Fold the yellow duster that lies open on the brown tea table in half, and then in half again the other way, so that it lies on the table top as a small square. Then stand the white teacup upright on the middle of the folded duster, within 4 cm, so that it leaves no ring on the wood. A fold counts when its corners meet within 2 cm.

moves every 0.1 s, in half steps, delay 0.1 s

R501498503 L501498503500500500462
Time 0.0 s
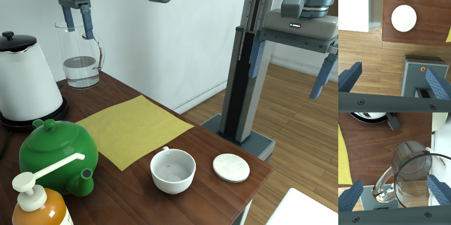C534 R430553433500600500429500570110e490524495 L555553349500600500429500570110e617531407

L485502504497500507500
L460512505492500516500
L428522507489500519500
L401534508491502514500
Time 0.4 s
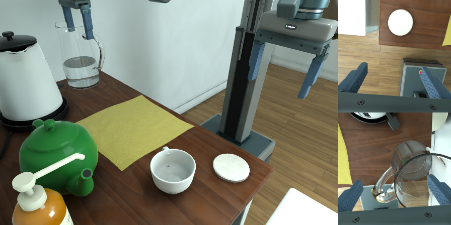C534 R430553433500600500429500570110e490524495 L550555350493600497429497570072e615533410

L385540509496502505500
L378544508502502496500
L380546509503502493500
L382548510504502491500
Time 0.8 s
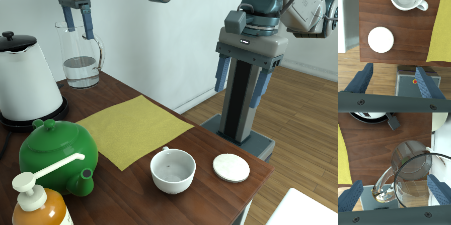C534 R430553433500600500429500570110e490524495 L532562351492600496430497571072e599534414

L385550509504502491500
L387552510504502491500
L394552509503502493500
L403550508
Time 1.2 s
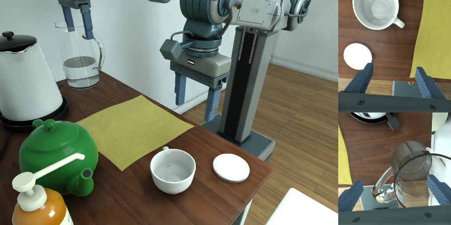C534 R430553433500600500429500570110e490524495 L509573352499600500431499572072e574526416

L428538507499500497500
L461520503
hold
hold
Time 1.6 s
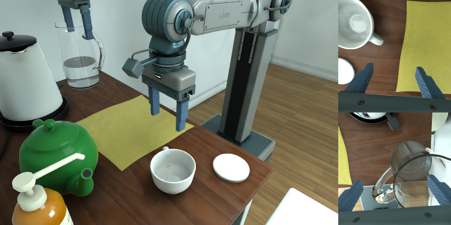C534 R430553433500600500429500570110e490525495 L500578353501600500431501572072e566522415

L504496502
hold
hold
hold
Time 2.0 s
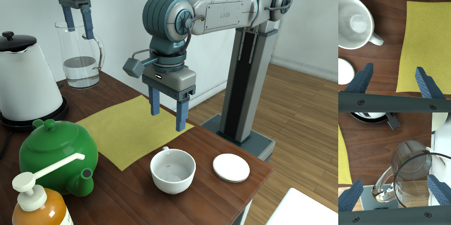C534 R430553433500600500429500570110e490525495 L500578353500600500431500572072e566522415

L502496501
hold
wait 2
L500500504500500500464
L492516512
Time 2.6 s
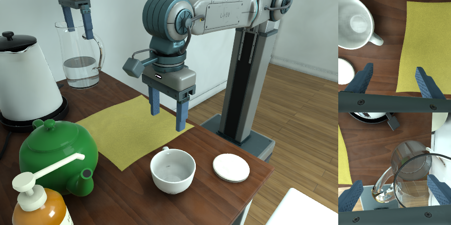C534 R430553433500600500429500570110e490524495 L500578353500600500431500572072e566522415

L481536520
L471556528500502500500
L465568532
L468572529
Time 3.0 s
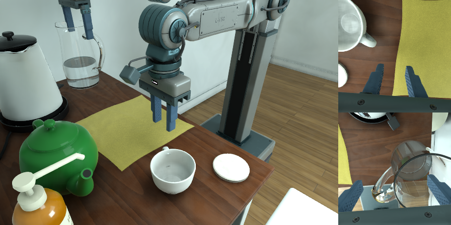C534 R430553433500600500429500570110e490524495 L496585356500600500431500572036e563521417

L475568524
L487556514
L495540506
L501522503
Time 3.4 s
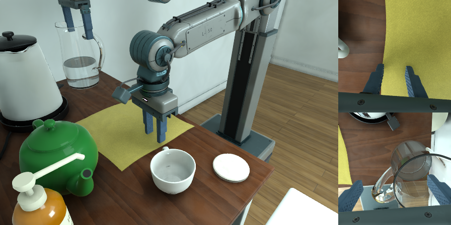C534 R430553433500600500429500570110e490525495 L492597359501600500431501573036e559517416

L501508503
hold
hold
hold
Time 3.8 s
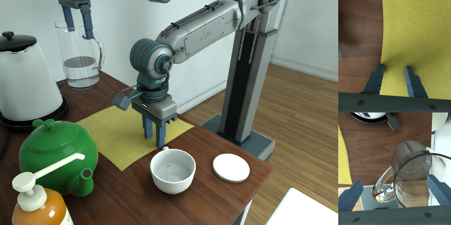C534 R430553433500600500429500570110e490525495 L492599359500600500431500572036e558517415

L502502501
L502506501
hold
hold
hold
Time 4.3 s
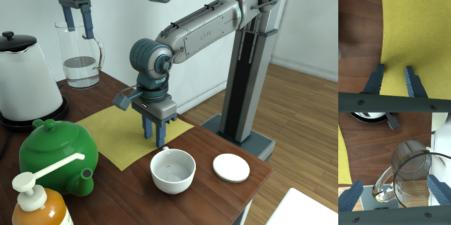C534 R430552433500600500429500570110e490524495 L492599359500600499431500572036e558516415

L504506502502500501495
hold
hold
hold
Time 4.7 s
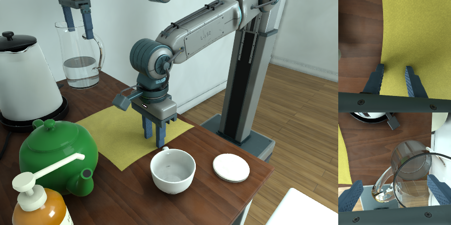C534 R430553433500600500429500570110e490524495 L492599359500600500431500572036e558516415

hold
L503506504500500500495
hold
L503506504500500500495
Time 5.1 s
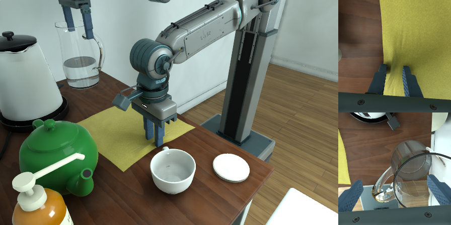C534 R430553433500600500429500570110e490524495 L492599359500600500431500572026e558516415

hold
L503506504502500501495
hold
L505506504500500500495
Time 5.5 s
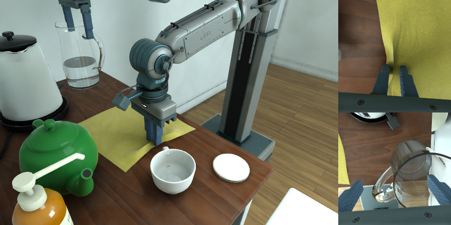C534 R430553433500600500429500570110e490524495 L491599359500600500431500572017e558516415

hold
L505506504500500500496
hold
L505506503502500501497
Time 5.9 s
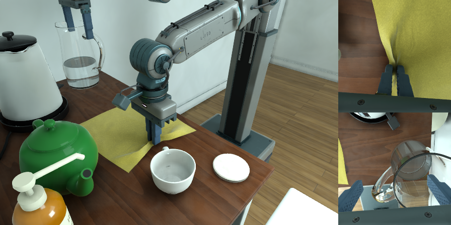C534 R430553433500600500429500570110e490524495 L491599359500600499431500572007e558517415

hold
hold
hold
L505506503501500498497
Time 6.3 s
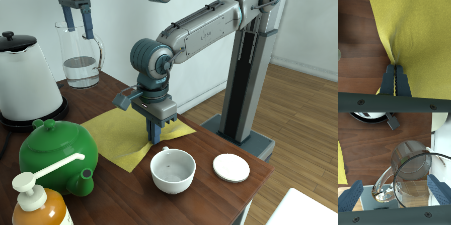C534 R430553433500600500429500570110e490524495 L491599359499600500431500572003e558517415

hold
hold
L505506503500500500505
hold
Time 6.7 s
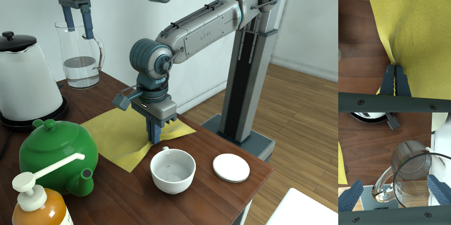C534 R430553433500600500429500570110e490524495 L491599359500600500431500572002e558516415

hold
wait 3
L502490505501500498500
L497474512497500496500
L481458526495500493500
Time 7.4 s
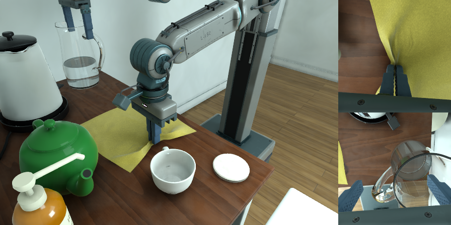C534 R430553433500600500429500570110e490524495 L492598360500600500431500572002e558517415

L466452543492500489500
L450460562491500487500
L443474572492500485500
L437488576496502489500
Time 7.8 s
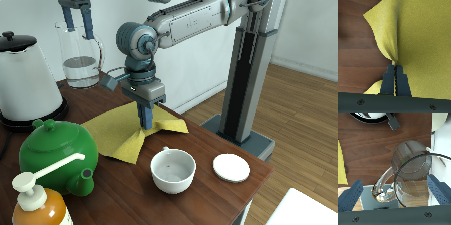C534 R430552433500600500429500570110e490525495 L484591369508600495431509572002e552515423

L435496575503502495500
L438506572510500503500
L445514569515500510500
L459520553515500516500
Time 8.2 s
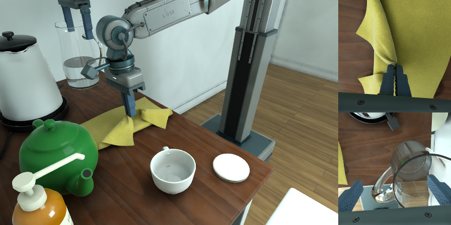C534 R430553433500600500429500570110e490524495 L472592381508600498432507573002e543507425

L474522536512500517500
L489514517
L498506508504500506500
hold
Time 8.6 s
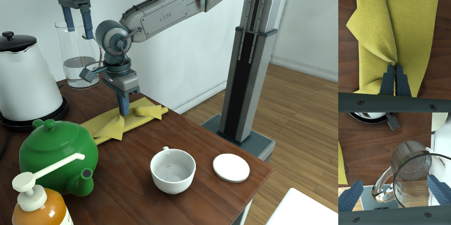C534 R430553433500600500429500570110e490525495 L468596386502600503432499573002e542506424

hold
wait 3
L506496501
L508494502
hold
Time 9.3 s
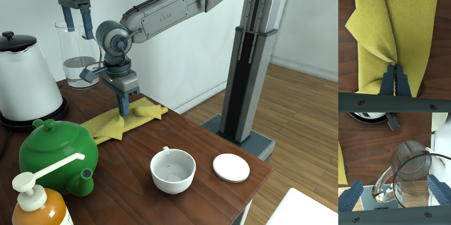C534 R430553433500600500429500570110e490525495 L468596386501600504432498573002e542506424

hold
hold
hold
L499494506501500503500
L494494513503500504500
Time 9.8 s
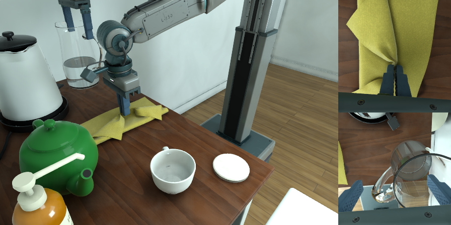C534 R430553433500600500429500570110e490525495 L469596386501600504432498573002e543508425

L492496516505500507500
L493498514505500507500
L496498509
hold
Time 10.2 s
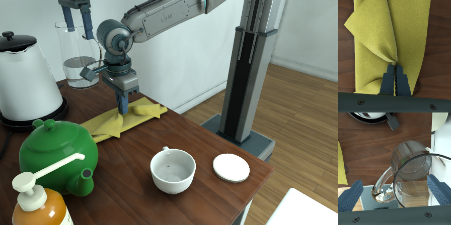C534 R430553433500600500429500570110e490525495 L467596388497600507432493573002e543508426

hold
L504496502
hold
L504496502500500500513
hold
